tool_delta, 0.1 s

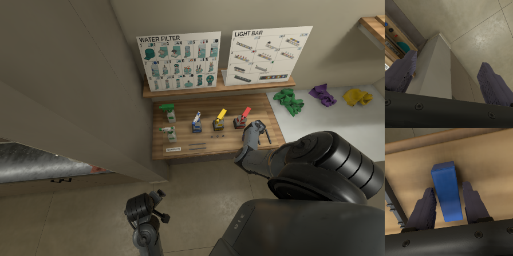R 410 998 386, 0 100 0, -100 0 -10, 42. L -173 739 -35, 0 100 0, -64 0 -77, 94. Base. Head -50 65. Camera 1886, 0 90 43, 100 0 0

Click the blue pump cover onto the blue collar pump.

R500500500500501500460 L500500500
